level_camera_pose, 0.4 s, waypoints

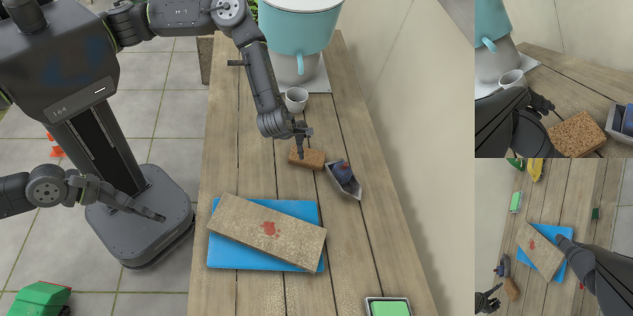R -200 584 358, 76 12 64, 34 76 -55, 24, tips 47 87 63, 22 121 81, 4 126 90, -15 122 82, -34 105 70. L 189 712 571, 37 91 -19, -33 -6 -94, 80, tips 13 7 104, 17 -84 106, 3 -85 105, -10 -85 103, -23 -84 88. Camera 805, -1 80 59, 100 2 0
R450646339576512564534576445024t500500500i500500500m500500500r500500500l500500500 L547678393537591481467494406080t500500500i500500500m500500500r500500500l500500500

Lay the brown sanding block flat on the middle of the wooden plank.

Rt501500500i500500501m500503496r500499501l499500500 L548682397536591482466494406080i500499500m500499500r500499500
